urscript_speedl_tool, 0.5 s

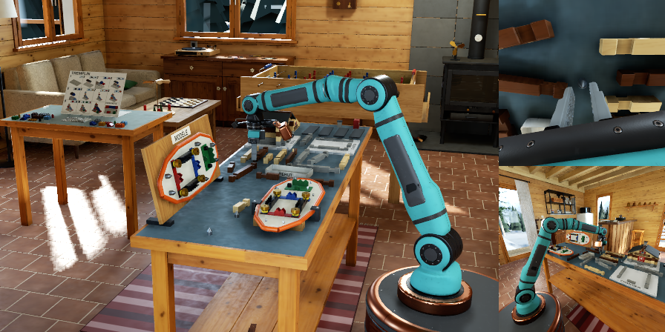R 22 693 2481, 0 100 0, 7 0 100, 24. Base. Camera 735, 0 28 96, 100 0 0

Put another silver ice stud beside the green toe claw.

speedl(in_tool([0.000, 0.000, 0.028, 0.00, 0.00, 0.00]), a=5)
rq_move(199)
set_base([0.000, 0.000, 0.000])
